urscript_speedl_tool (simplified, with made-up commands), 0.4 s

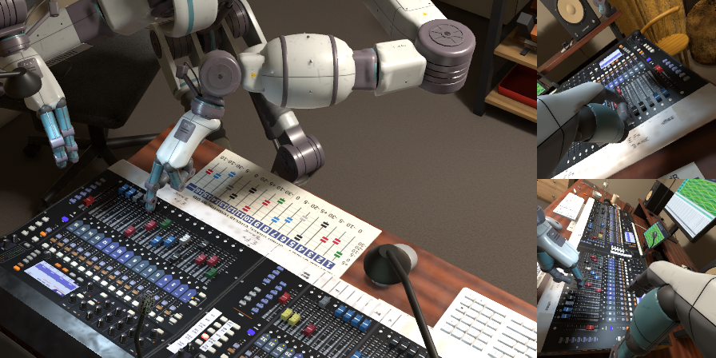R -425 1103 1252, 0 100 0, 50 0 -87, 119, tips 21 -14 152, 30 130 154, 6 130 155. L -200 1269 1273, 1 100 -1, 59 0 80, 0, tips 44 -96 117, 40 -136 149, 7 -50 80. Camera 1378, -2 70 71, 100 2 0

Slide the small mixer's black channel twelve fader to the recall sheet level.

right: speedl(in_tool([0.001, -0.001, 0.000, 0.00, 0.00, 0.00]), a=5)
right: rq_move(0)
right: set_thumb([0.000, 0.000, 0.000])
right: set_index([0.000, 0.000, 0.000])
right: set_middle([0.000, 0.000, 0.000])
left: speedl(in_tool([0.032, 0.069, 0.038, 0.00, 0.00, 0.00]), a=5)
left: rq_move(255)
left: set_thumb([0.000, 0.000, 0.000])
left: set_index([0.000, 0.000, 0.000])
left: set_middle([0.000, 0.000, 0.000])
